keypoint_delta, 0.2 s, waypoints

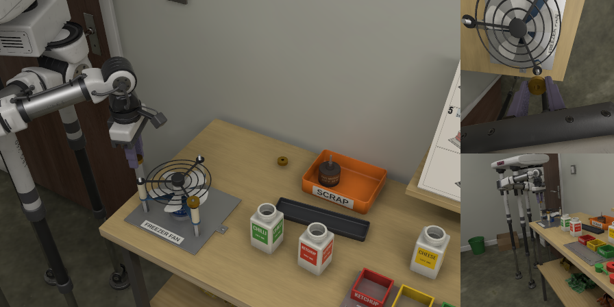R -258 819 969, 0 100 0, -21 0 -98, 27. Base. Camera 998, -3 64 76, 100 5 0

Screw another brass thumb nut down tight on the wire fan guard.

R499502500493500473505500525 B500500500
